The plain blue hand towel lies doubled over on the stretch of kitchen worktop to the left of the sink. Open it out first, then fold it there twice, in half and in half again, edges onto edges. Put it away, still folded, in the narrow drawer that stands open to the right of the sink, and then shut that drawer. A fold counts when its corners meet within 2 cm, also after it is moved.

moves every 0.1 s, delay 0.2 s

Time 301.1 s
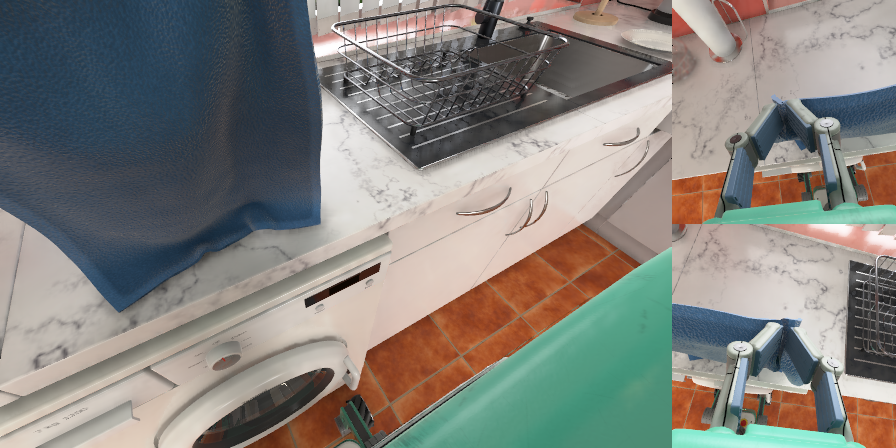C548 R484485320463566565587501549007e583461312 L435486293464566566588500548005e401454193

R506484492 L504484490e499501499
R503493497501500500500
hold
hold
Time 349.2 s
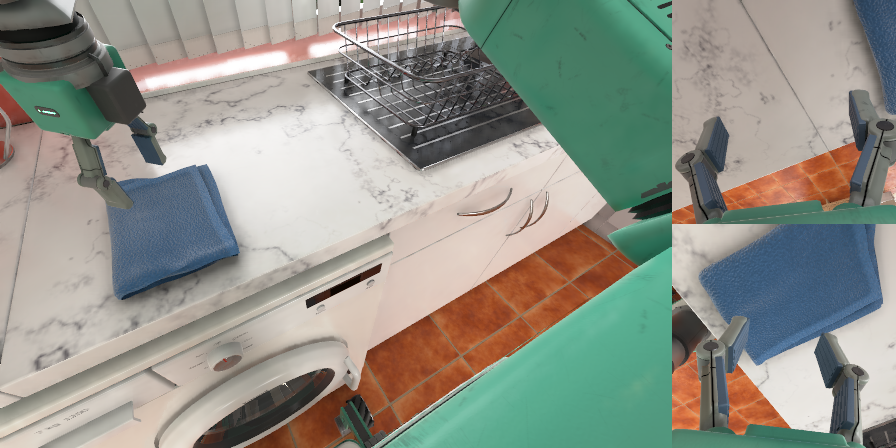C549 R442556323493599508506493600060e529504339 L386552309500600501599500514104e364498224

R501499531498470496500e494515503 L481490459499514500505
R501500526498474497500 L484492466499511500500
R501500518499481497500 L489493475499508500500
R502499509500490498500 L496496486
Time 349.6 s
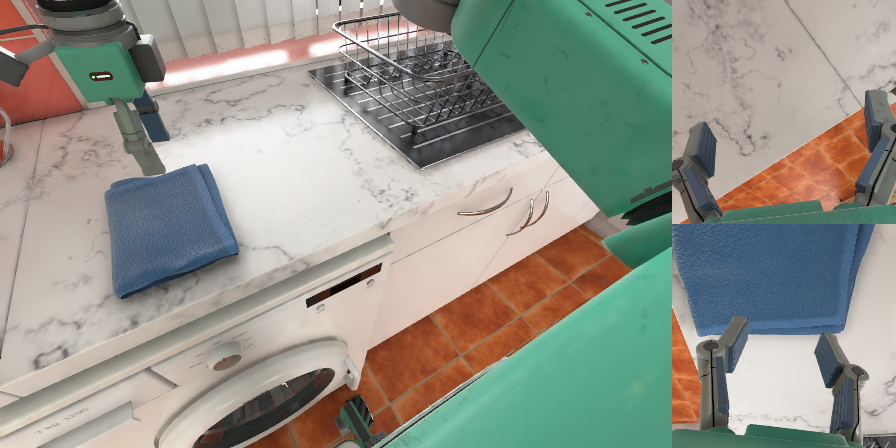C549 R442556335498600502468498595060e528509341 L378549294501600501600500497116e359500211

hold
R502498500 L502498500500501501500
hold
L501498500500500500500
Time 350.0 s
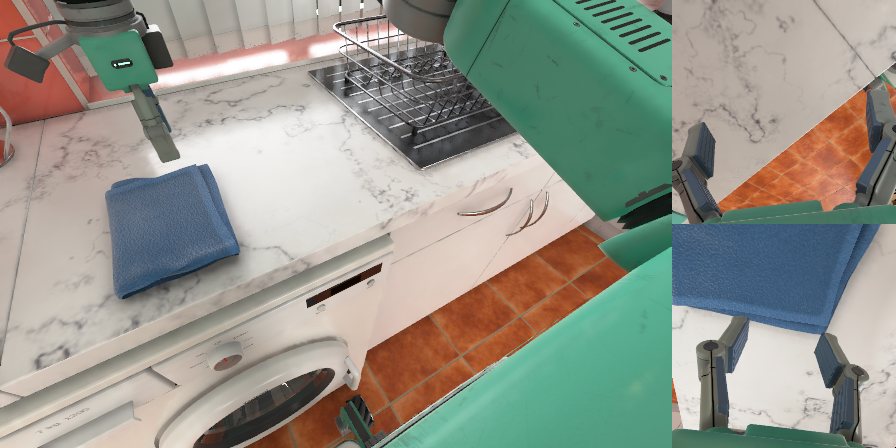C548 R442557340501600500451500587060e527510341 L375548287501600500599499490116e358502205

R501499499500501501500 L502499501500499500493
R502499493500507502500 L508501509500497500500
R504500487501514504500 L515502520500494500481
R505500480502522506500 L522503531500491500500
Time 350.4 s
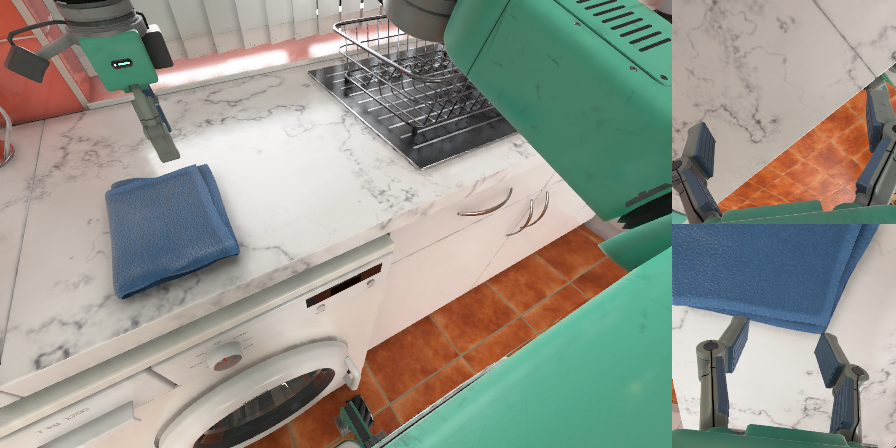C549 R442557340500600500452500588060e527510341 L375548288500600500599500489116e358501205

R505500476502527507500e509496502 L527505538500489500480e513495542
R505500473501529507500e507496501 L528506540500488501500e516497545
R505501473501529507500e505494500 L528506541500488500487e518498544
R505500473502529507500e503490498 L528506541501488500500e520498544
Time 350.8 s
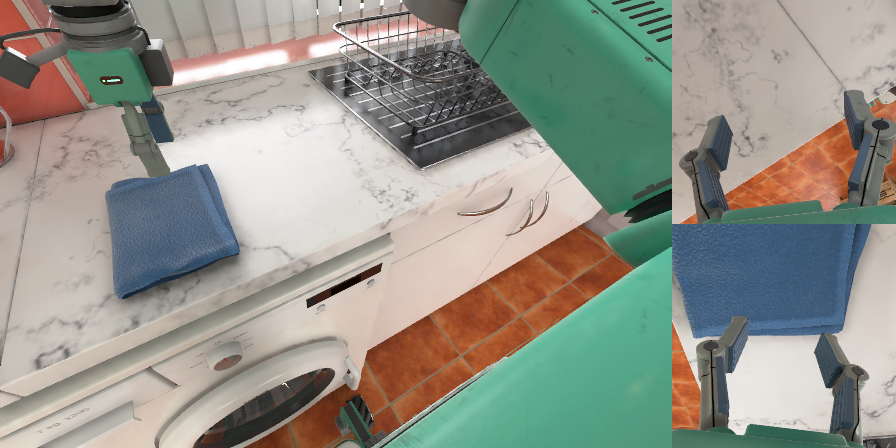C548 R443557332492600504483495598060e532507342 L384550301500600500600500503086e363498222

R506500473502529507500e501489496 L528506540501489500487e522500542
R505502473502530507500e499489494 L528507539501488500500e524502542
R504503474501530507500e495489493 L529508538501488500500e526504541
R501506476501529508500e491490491 L531512534501488500500e525506538
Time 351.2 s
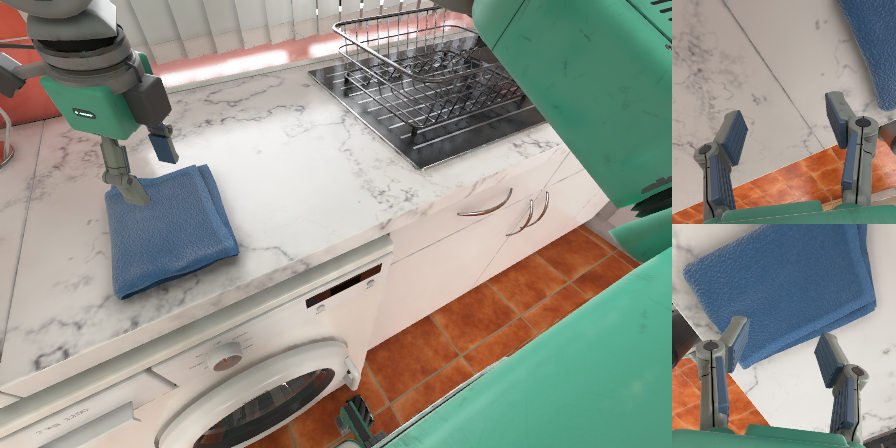C549 R445558321486598512525492596060e533502341 L394554318500600500598500520062e372497239

R498511477502530508500e486492490 L534517531501489500500e526509536
R495515478502530507500e480495488 L537522527501488500500e526511534
R494517479501529507500e477498487 L537524525501488500500e527513533
R495521482501526507500e478502488 L534527522500490500500e524516529
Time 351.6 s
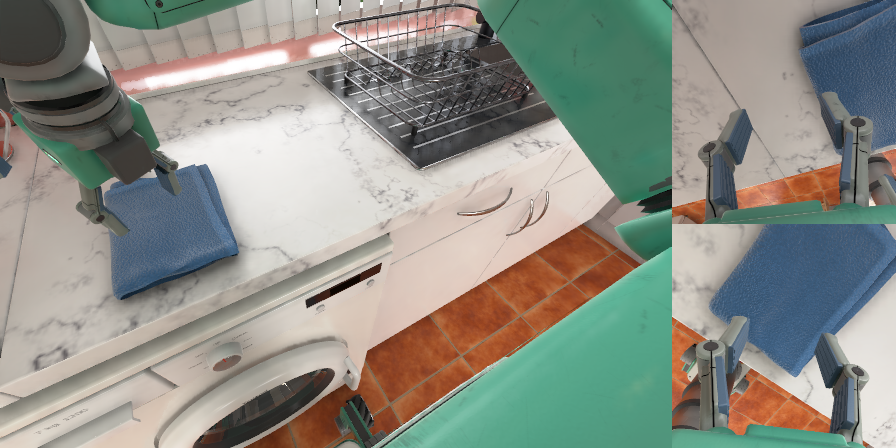C549 R444562311482596522563494577060e528498336 L407560333501600500593500536062e383500253

R496524485501522506500e479506490 L528530518500492500500e521518525
R498527491501513503500e484511495 L517531511501495500500e511517517
R500528496500505501500e489514500 L507529503e503516510
R501523499e494513503 L502522500e499514505
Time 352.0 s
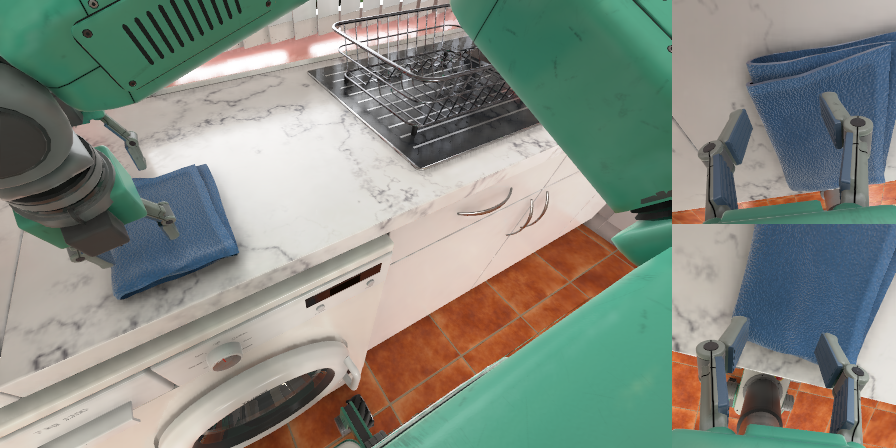C549 R442572304483594529586500551060e519499331 L420572341501600499587500548062e391505263

R501516500e497510503 L501516499
R502508500e498507502 L501507499500500501497
L501503499500500501496
L501502499500500500508
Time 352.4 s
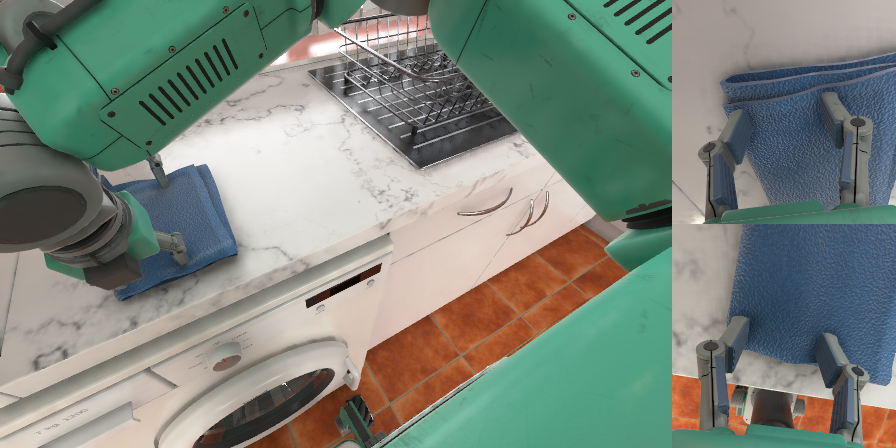C549 R442581304483594530587500550060e518503332 L420581342501600500587499549062e390509264

hold
R501501499
hold
hold
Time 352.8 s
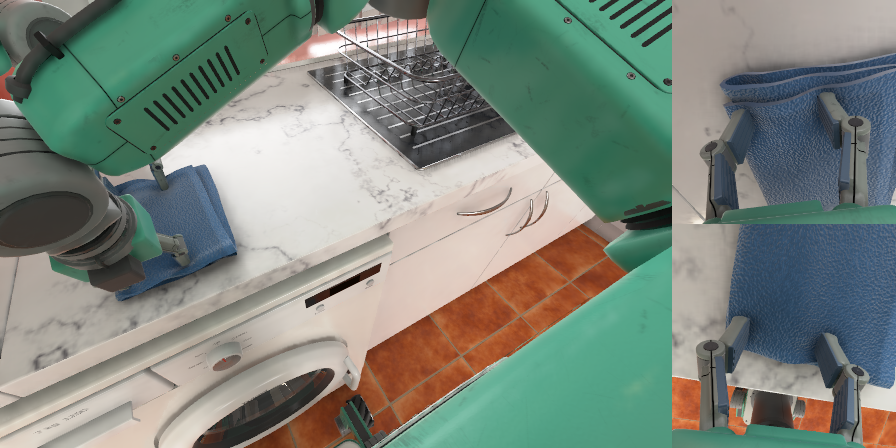C549 R441581304483594530587500550060e517503332 L420581342500600501587499549058e390509264

hold
R501501500500500500490 L501501499499500500490
R501501500500500500490 L501501499499500500490
R501501499500500500490 L501502499500500500490
hold
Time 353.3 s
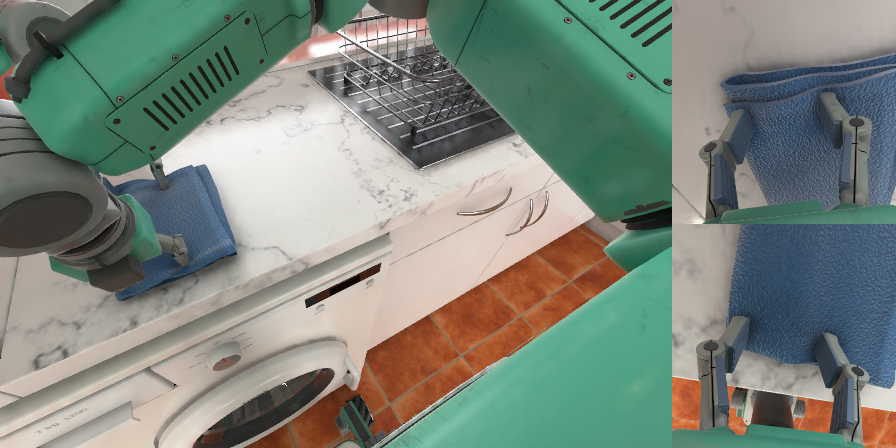C549 R441581304483594530587500549060e517503332 L420581342500600500587500550060e390509264

L500501499500500500490
L500502499499500500490
R501501500500500500490 L500502499499500501490
R501501500500500500490 L500502499500501501490
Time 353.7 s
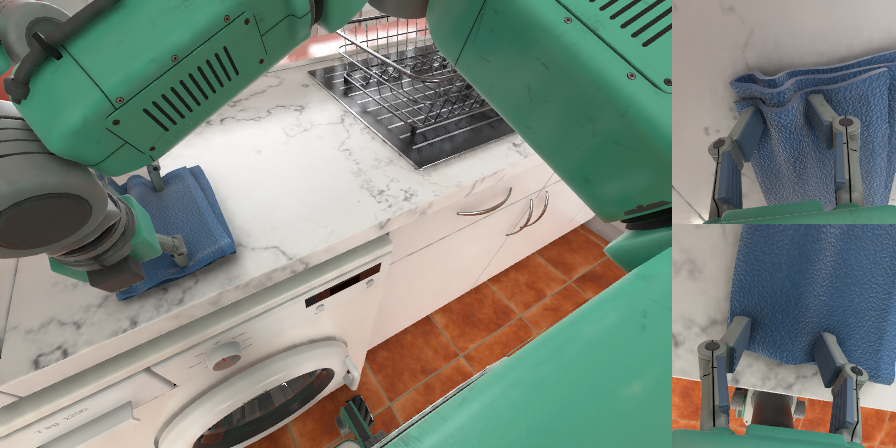C549 R441581304483594530587500549052e517503332 L420581342501600501587499550041e390509264

R501501500499500499490 L500502499500501500490
R501501499499500499490 L500502499500500500490
R501502499500499500490 L500502499500500500490
R502502499500499500490 L500502499500500500490
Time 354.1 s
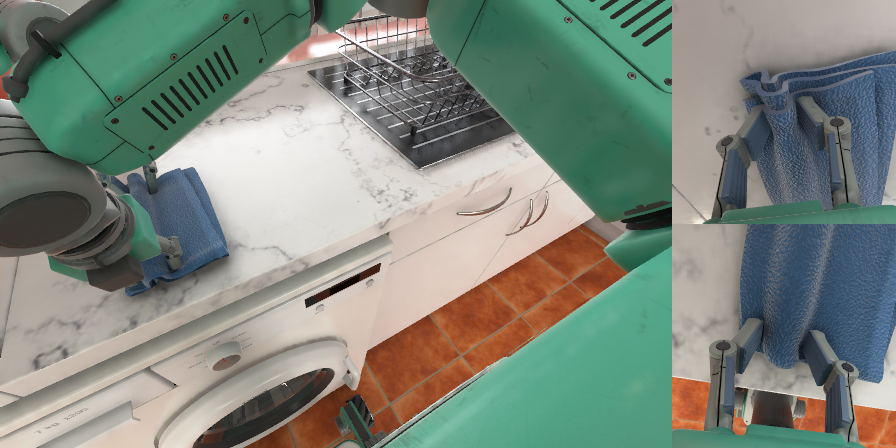C548 R441581304483594530587500549032e517503332 L420581342500600501587499549024e390509264

R502501500500500500490 L500502499499500500490
R501501499499500500490 L501502499499500500490
R501501499500500500490 L501502500500500500491
R501502499500500499490 L500502500500500500491
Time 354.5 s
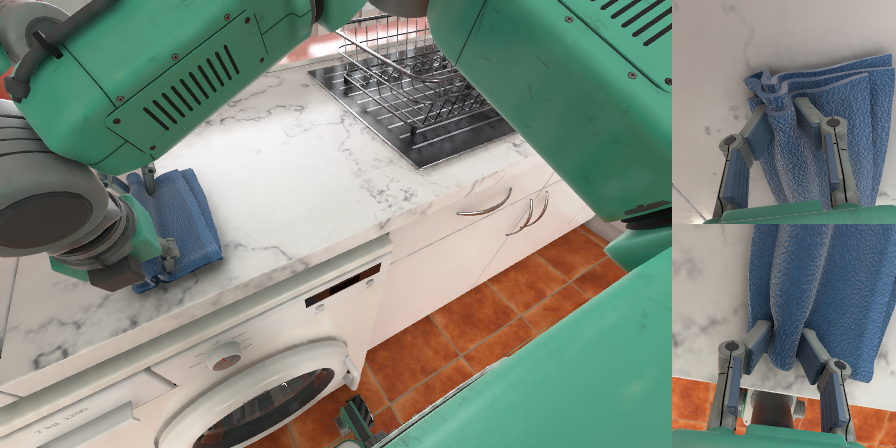C549 R441581304483594530587500549020e517502332 L420581342500600500587500550018e390509264

R503497500498500502490 L501497500499500503491
R505489501496500506491 L504489501496500507500
R509481503494500511491e529500518 L508481504494500511500
R511477504492500514491 L511476505492501515500
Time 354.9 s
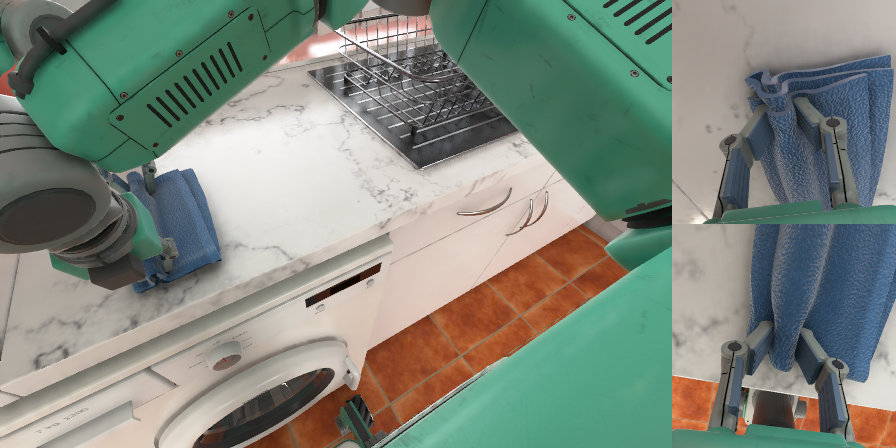C548 R442580305481594529587502549017e518502333 L421580342498600499587502550017e391508265

R511477504490499517500 L510476505491500517500
R508481503490500518500 L508480503491500518500
R504487500490500518500 L504486501490500519500e542506517
R500493498490500518500e531523519 L500492498490500519500e539512517
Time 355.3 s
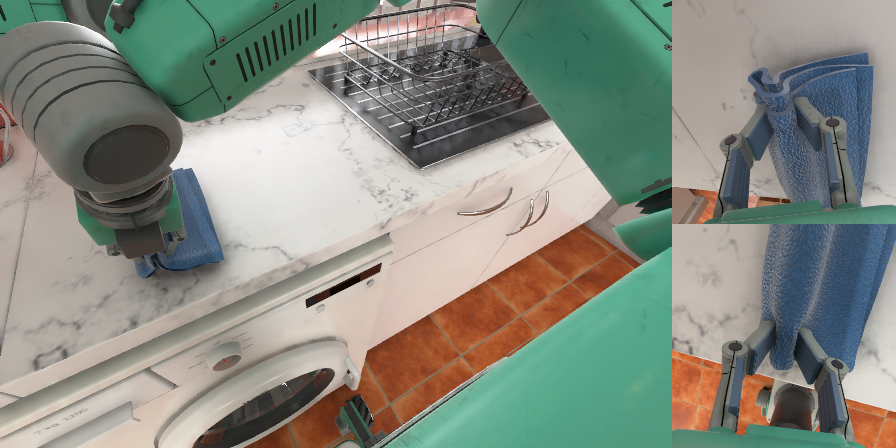C549 R445571306459590517583529548016e536502342 L424571344475596486583528547017e409503272

R498497497490500519500e529529519 L497497497490500519500e537517516
R497500497489500519500 L495500497490500519500
R496502496490500518500 L495502496490500519500
R495506495490500518500 L495505496490500519500
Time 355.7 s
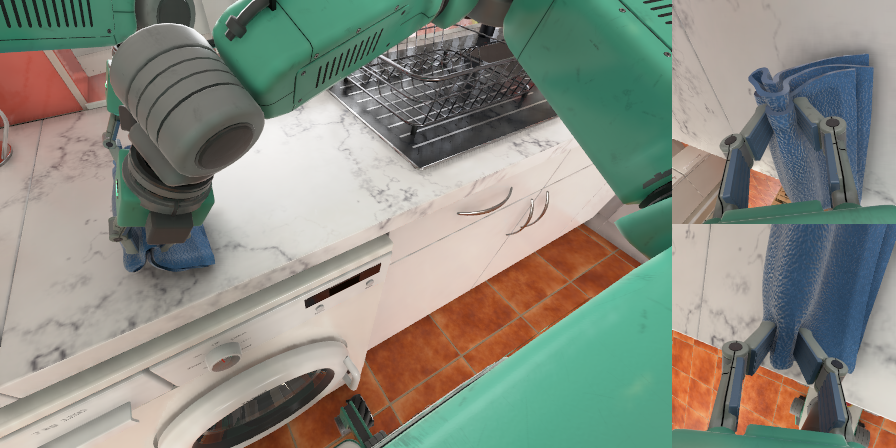C549 R445569306438578505572555541016e547512349 L423569343452584473573555542017e423508278

R494508495492500515500 L495507496492501515500
R494510495495499509500 L494510495496501509500
R495511495 L494510495
R496512496 L495511495500500501500
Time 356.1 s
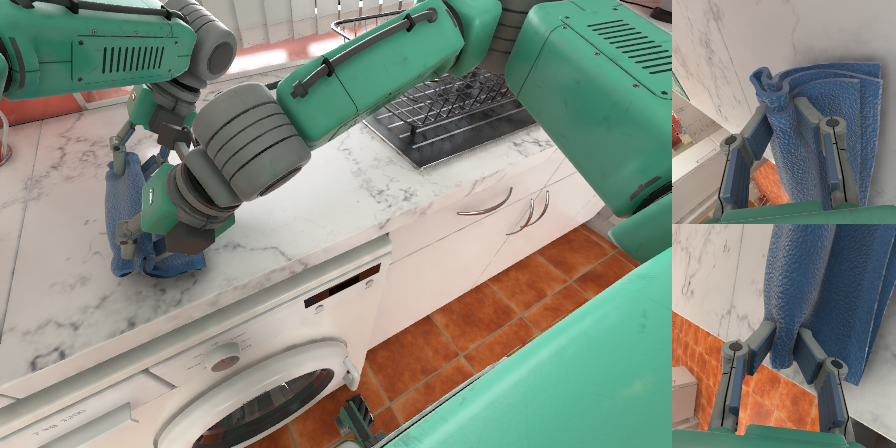C549 R442573305424564497560573534016e553525352 L421573342437569465560572534017e432515281

R497511497501500499500 L497510497500500499500
R499509498502500497500 L498509498501500498500
R499507498504500494500 L498506498504500494500
R498504497506501488500 L497504497507500489500e475492495
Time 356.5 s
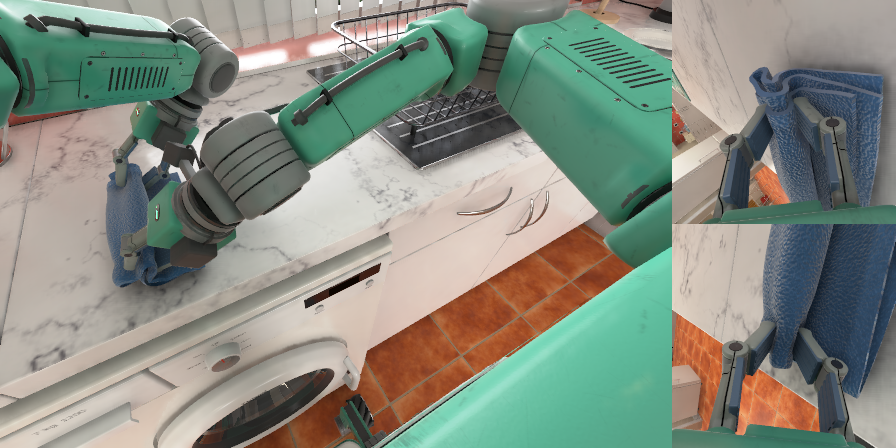C549 R441577304424565497560572535016e552528352 L420577342437569465560572534017e431516281

R496502496509501484510 L496502497509500484510
R496502496510500481508e467468485 L495502497510500482507
R497502497509500483522 L496501497509500484521
R497501496506500487500 L497500497506500488500
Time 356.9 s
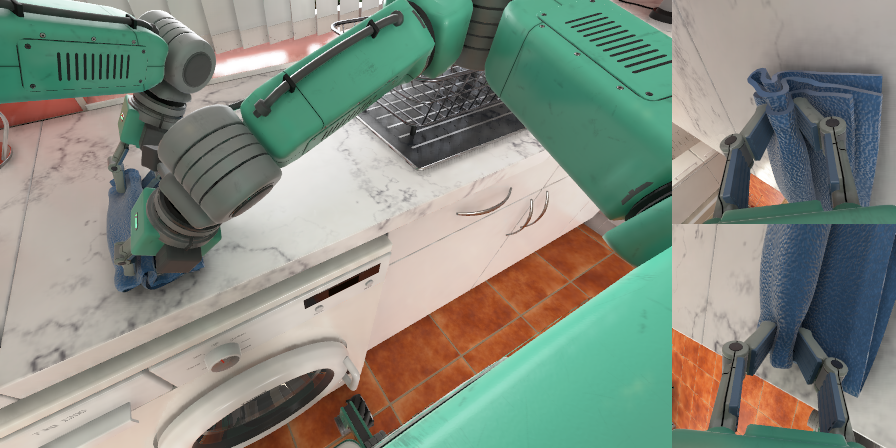C549 R440579304437578505572556542015e541517349 L419579341451583473572555541017e418510278

R497500497504500492531 L497500497504500492526
R496499497503500495500 L496499496502500495500
R495498496502500496535 L495498495502500496530
R494499495501500497500 L494498495501500497500
